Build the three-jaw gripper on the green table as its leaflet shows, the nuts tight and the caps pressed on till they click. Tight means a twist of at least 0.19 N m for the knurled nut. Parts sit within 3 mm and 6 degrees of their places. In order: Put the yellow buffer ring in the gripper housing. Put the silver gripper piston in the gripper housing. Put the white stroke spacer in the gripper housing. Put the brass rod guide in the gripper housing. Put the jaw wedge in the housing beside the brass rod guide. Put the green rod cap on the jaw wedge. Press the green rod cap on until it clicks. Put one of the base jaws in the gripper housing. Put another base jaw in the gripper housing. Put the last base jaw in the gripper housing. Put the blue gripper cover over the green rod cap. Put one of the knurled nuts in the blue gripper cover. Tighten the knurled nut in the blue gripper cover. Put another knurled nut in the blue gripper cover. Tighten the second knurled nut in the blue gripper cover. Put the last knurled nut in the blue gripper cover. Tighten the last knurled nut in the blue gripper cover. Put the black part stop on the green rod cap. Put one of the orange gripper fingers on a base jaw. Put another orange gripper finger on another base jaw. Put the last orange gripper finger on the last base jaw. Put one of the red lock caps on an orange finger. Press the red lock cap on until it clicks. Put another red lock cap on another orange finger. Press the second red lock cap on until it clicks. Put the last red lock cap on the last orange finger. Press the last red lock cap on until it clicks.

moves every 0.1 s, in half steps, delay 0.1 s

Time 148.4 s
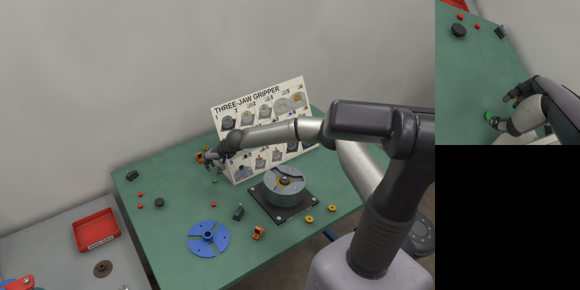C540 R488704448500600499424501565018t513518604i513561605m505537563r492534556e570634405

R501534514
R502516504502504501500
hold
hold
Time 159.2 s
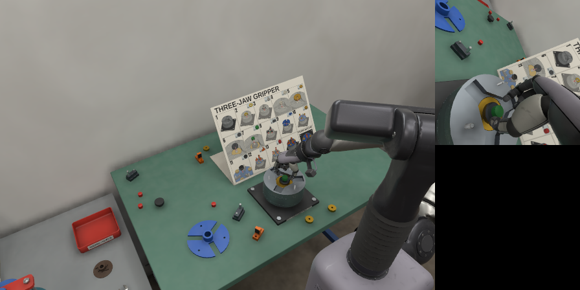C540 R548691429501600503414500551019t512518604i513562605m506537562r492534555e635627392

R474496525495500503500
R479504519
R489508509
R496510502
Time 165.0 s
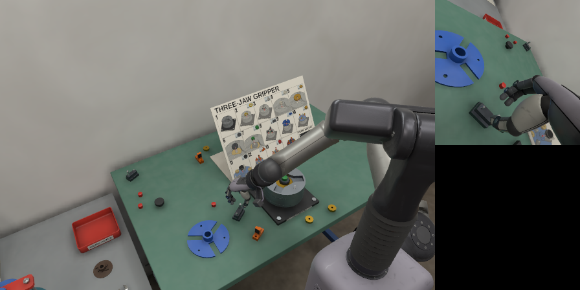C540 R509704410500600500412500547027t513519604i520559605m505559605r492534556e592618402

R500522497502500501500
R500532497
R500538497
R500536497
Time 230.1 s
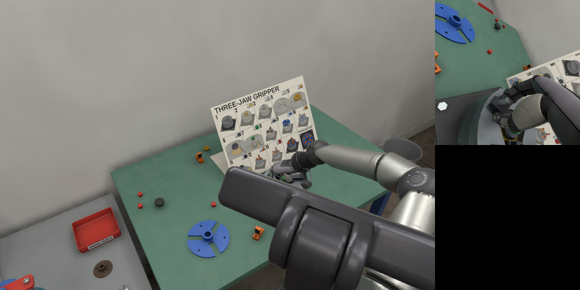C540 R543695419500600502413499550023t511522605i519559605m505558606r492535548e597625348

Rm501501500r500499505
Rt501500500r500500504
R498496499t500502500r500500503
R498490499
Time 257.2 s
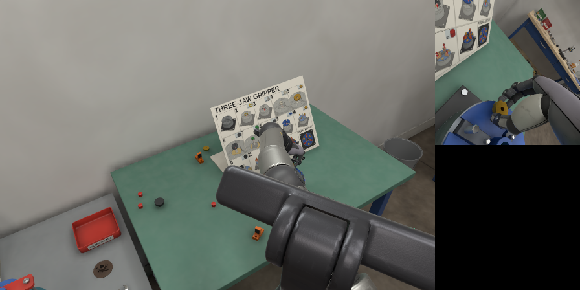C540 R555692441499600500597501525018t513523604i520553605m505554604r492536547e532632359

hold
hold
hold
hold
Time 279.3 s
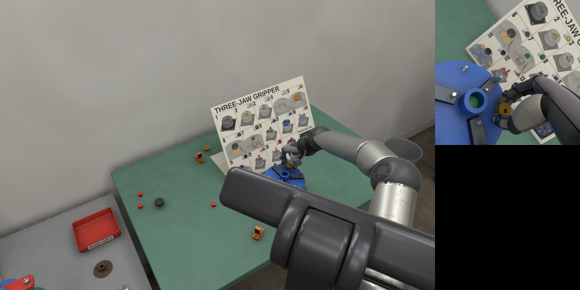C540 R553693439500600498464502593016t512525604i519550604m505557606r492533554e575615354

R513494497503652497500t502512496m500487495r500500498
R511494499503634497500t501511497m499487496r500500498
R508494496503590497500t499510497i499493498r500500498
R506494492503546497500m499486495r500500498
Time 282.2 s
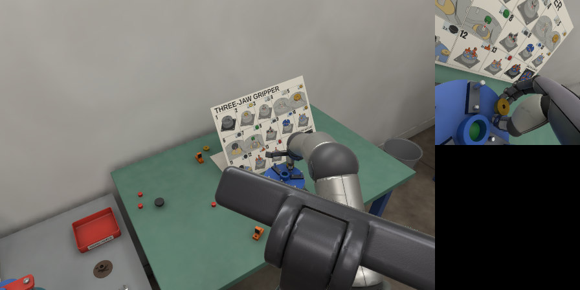C540 R555694439500600498501502600027t513520604i520558605m505561605r492536547e567612353

R500490500506350502500i499494499
R507488501506356502500
R513488503505364504500i500502500r500499501
R511494499503390505500t500502501i500499501m500495500r500498508
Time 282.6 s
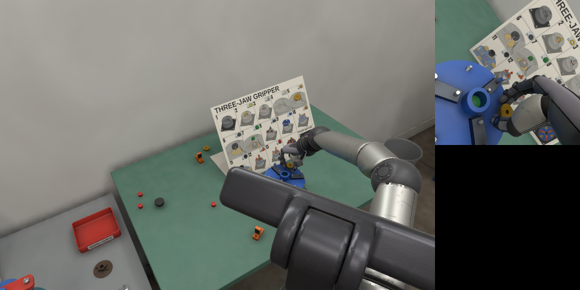C540 R554693440502600499427502568023t513521604i519553604m505560605r492536547e588632357

R505498497502428504500t500498501i500503501r500498508
R501498496500468503500i500502501m500495500
R501498496502496501500t500501500i500499500m500499500
R500498497500530500500t500508499i500496499m500497499
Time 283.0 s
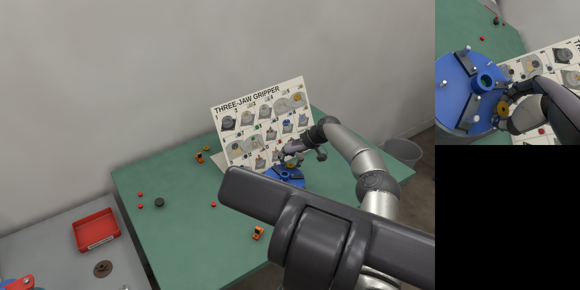C540 R555693440500600500406500534024t513519605i520556605m505556606r492534555e584639361

R500498497500570500500t501515496i499492498m500494497r500500497
R498498496500606500500t501517495i499491497m500492496
R495498496500628500500
R494500495502638501500i499491498m499491497r500500498
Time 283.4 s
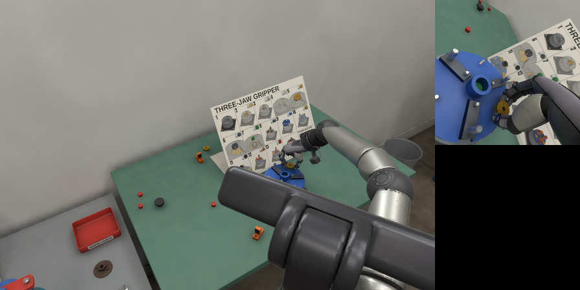C540 R555693440501600499427501568018t513524604i520554605m506556605r492534553e588628355

R498500496502642501500i499493498r500500498
R504498495501646498500t503515496r500500498
R508496496501650498500
R507494498503654497500t505513496m500488496r500500498
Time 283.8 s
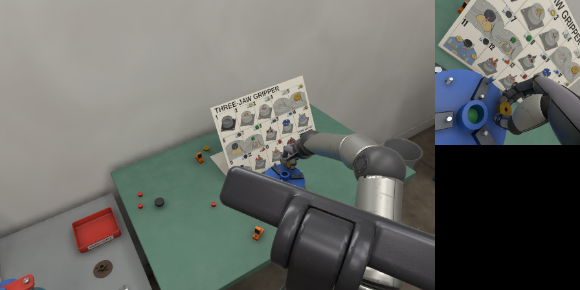C540 R554693440500600498498502600017t511526603i521553605m505558605r492534550e559610353

R504494498503654497500
R503494497503652497500t500512496i497490497r500501498
R498496496503640497500t496513496m500492497
R497496495501628496500
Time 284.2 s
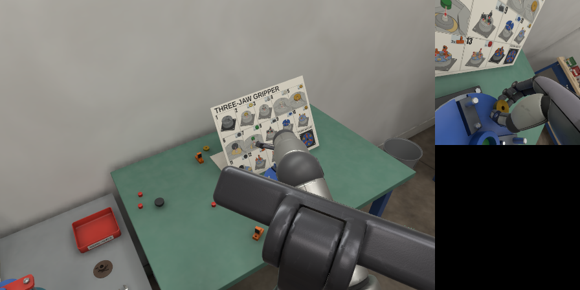C540 R555693441499600499576501566017t518524604i520553605m505554604r492535548e532622355

R496496492500606497500t495516495i499493498m500495498r500501499
R498496490498568499500
R498496490498534499500
hold
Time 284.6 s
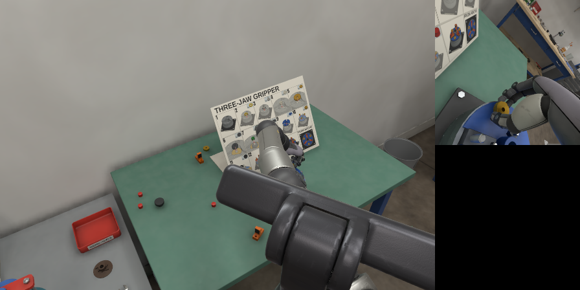C540 R555693441500600501599500516017t515524604i520552605m505555605r492536547e534635361

hold
hold
R500496494500500500500t497515495m500493497
hold
hold
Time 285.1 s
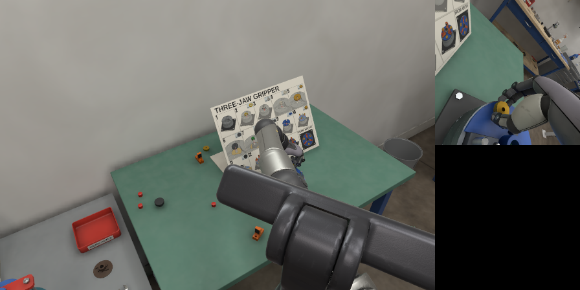C540 R555693441500600501599500513017t514523604i520552605m505555605r492536547e534636361

hold
Ri499494498
R498496490t499507498i499497499m500497499
R497498487497496500500t501500500i500501500m500501500
R496498486497492500500t500499500i500502500m500502500
R496498489497482500500t499498500i500503500m500503500
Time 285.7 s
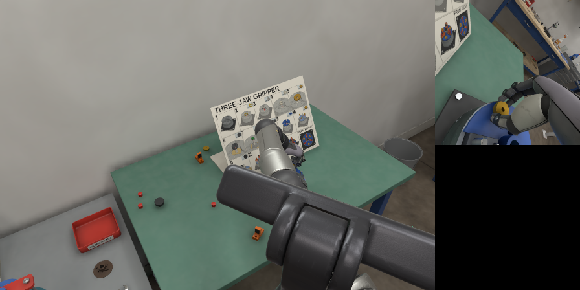C540 R555693440500600501599500515021t515521605i521554605m505556605r492536547e533635360

R494498492497446500500t498498500i500503500m500503500
R494500495497408500500
R495500496498376499500
R497500495498360499500i500501500
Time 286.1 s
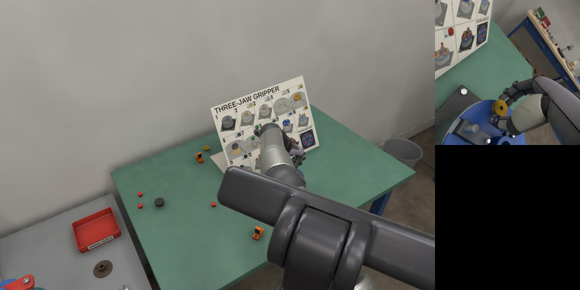C540 R555693440500600499584501554026t514519605i521557605m505559605r492536547e531624355

R498500493500352500500
R497500495502348501500
R491500495502348501500
R488496498503350503500
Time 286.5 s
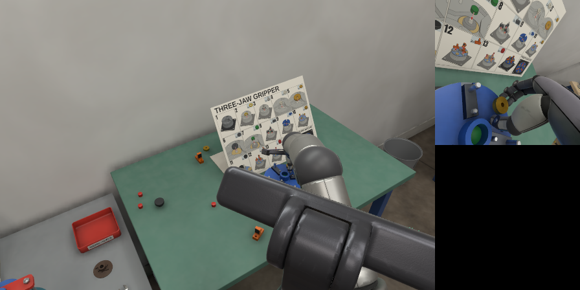C540 R555694439501600498515502599028t514519605i521561606m505559605r492536547e554610353

R490494499503352503500i499496499
R497492500503352503500
R510490501503358503500
R519490503503364503500i500501500r500499502
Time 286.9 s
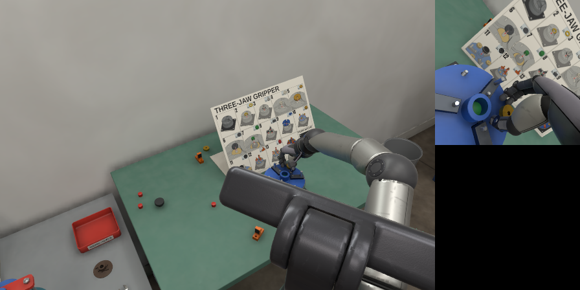C540 R553693439502600499436502577026t514519605i520557605m505559605r492536547e587626355

R517494499502384504500t499505500i500497501m500496500r500498508
R508500496500422506500
Rt499505500i500496500m500496500
R501500496500492503500t499500500i500494500m501500500
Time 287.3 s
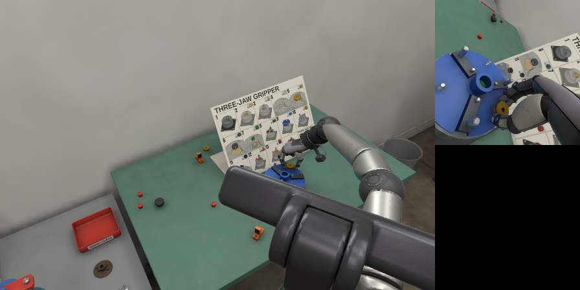C540 R555693440500600500406500535021t513522605i520554606m505556605r492534555e584639361

R501498496500522500500i500494500
R500500497498562499500t500504499i499499499m500498499
R500500497500598497500t501511497i499498498m500494498r500500499
R497500497500624500500t502517495i498495497m499492497r500500497
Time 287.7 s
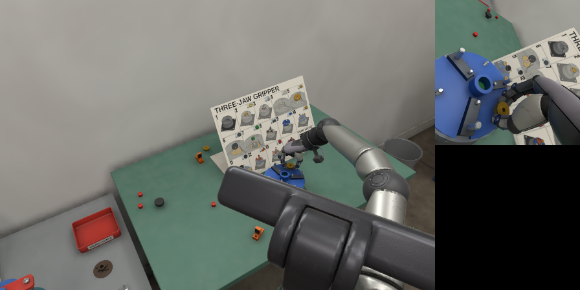C540 R555693440501600499419501559019t513523604i520553605m505557605r492534555e588633357

R495500496502638501500t502518495i499492498m499491497
R498500496502642501500
R503500497502646501500m500490497r500500498
R507498498501650498500t504515495r500500498
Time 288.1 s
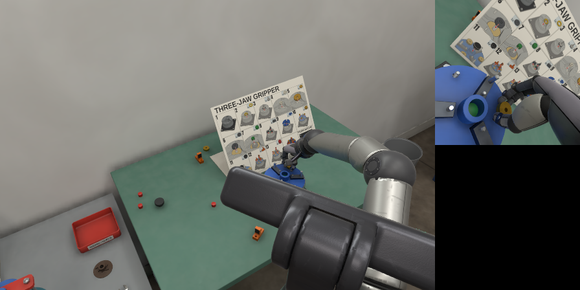C540 R554693439500600498484502599016t511527604i521551605m504558605r492534552e571613353

R508496499503652497500t504513496m500487496r500500498
R507496498503654497500
R503496497503652497500t499513496i497490497m500488496r500500498
R500496494503644497500
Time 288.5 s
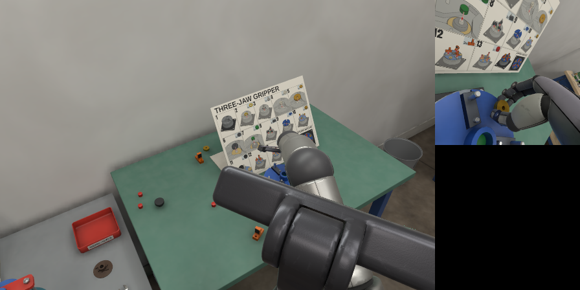C540 R555693440499600499565501576016t519525604i521553606m505555605r492534550e536617354

R498498493500630497500t494515495m500493497r500501498
R496498492500612497500
R496498489498576499500
Rt496517494i498493497r500501499
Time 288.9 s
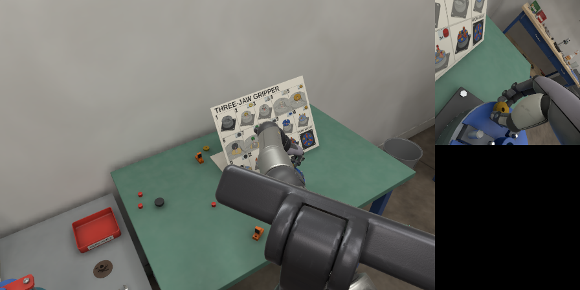C540 R555693441500600501598500520017t515524605i520552606m505555605r492535548e532634360

R497498487
hold
hold
R500496494500500500500
Rt496516495r500501500
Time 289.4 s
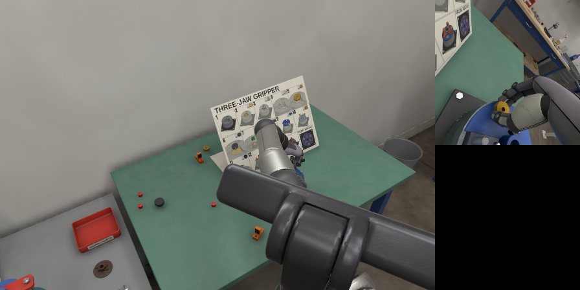C540 R555693441500600501599500514017t515525604i520553605m505555605r492536547e533636361

hold
hold
hold
R500496494500500500500
hold
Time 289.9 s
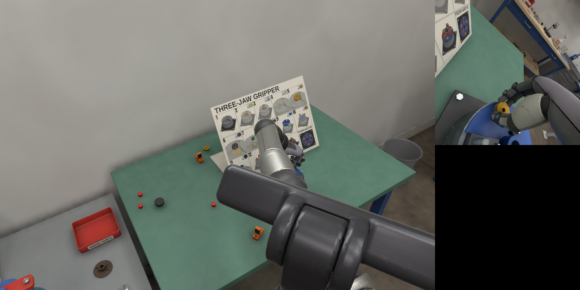C540 R555693441500600502599500514017t514524605i520552605m505555605r492536547e534636361

hold
Rt496517494i499494498
Rt497511497i500496499m500495498
R497498487497498500500t500503500i500499500m500499500
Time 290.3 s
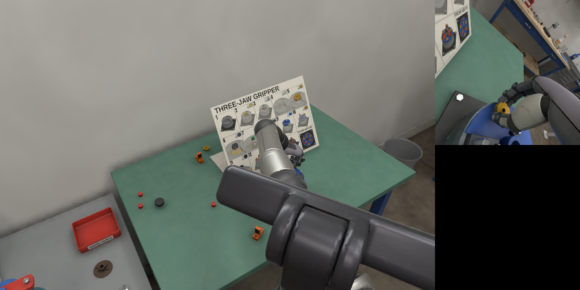C540 R555693441500600502599499513017t513524605i520552605m505555605r492536547e534636361

R497500485497494500500t501499500i500501500m500501500
R496500486496490502500t500498500i499503500m500503500
R495500488496476502500t499498500i499504500m500504500
R494502492494440500500t499498500i499503500
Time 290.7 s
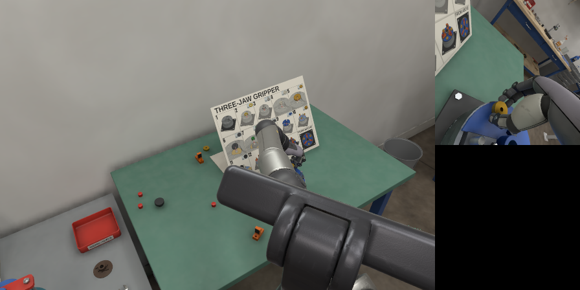C540 R555692440500600502598500518024t515520605i520556605m505558605r492536547e532633360

R494502495496400499500t499498499i500502500m500501500
R497500495498372499500
R497500495500358500500
R498500493500352500500
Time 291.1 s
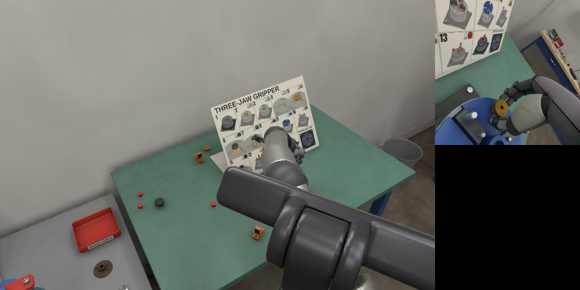C540 R556693440500600499568501573028t514518604i520558606m505559605r492537547e533619354

R494500495500348500500
R491500495502348501500i500498499
R488496498503350503500
R491494498503352503500i500495499
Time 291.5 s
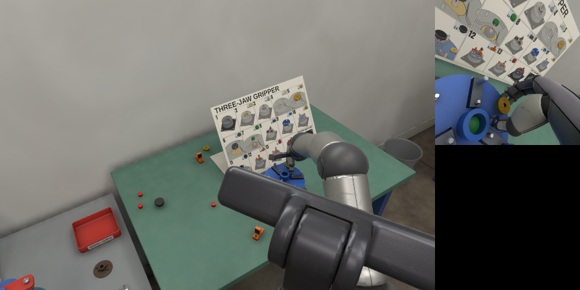C540 R555694439501600498489502599029t514518604i520559605m504561605r492537547e567611353

R500492500503352503500
R512490502503358503500i500499500
R519492503502366504500t499500500i500502500r500499502
R517496499500392506500t498504500i500497501m501495500r500497508
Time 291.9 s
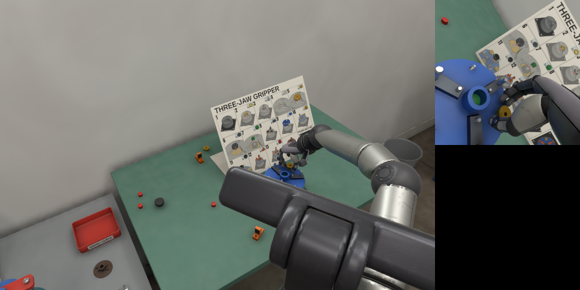C540 R554693440502600500420502560027t514518604i520557605m504559605r492536547e588632357

R507500495500430506500
R501500496500468503500t499505500m501495500
R500500494500496500500t500504500i500494500m500501500
R501500496500530500500i500497499m500497499
